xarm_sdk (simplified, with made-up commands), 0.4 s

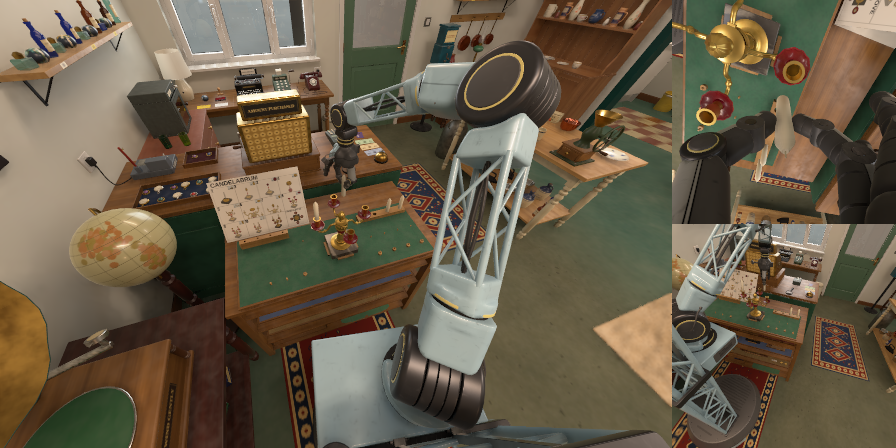R 758 55 315, 2 1 -100, 91 42 2, 13, tips 0 -19 175, 30 96 176, 0 17 177, -30 94 176. Base. Head -8 49. Camera 17 192 909, 65 -9 -75, -14 -99 0
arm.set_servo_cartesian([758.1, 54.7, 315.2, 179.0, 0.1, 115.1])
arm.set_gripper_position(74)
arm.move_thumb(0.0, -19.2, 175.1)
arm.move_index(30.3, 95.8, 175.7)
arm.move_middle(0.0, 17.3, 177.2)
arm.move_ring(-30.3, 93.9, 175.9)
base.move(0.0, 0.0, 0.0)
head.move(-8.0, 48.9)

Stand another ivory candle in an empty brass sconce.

arm.set_servo_cartesian([750.6, 99.6, 331.8, 179.2, -0.1, 115.1])
arm.set_gripper_position(0)
arm.move_thumb(0.0, -9.7, 171.5)
arm.move_index(30.3, 95.4, 175.9)
arm.move_middle(0.0, 2.1, 171.1)
arm.move_ring(-30.3, 94.0, 175.9)
head.move(-8.1, 48.9)
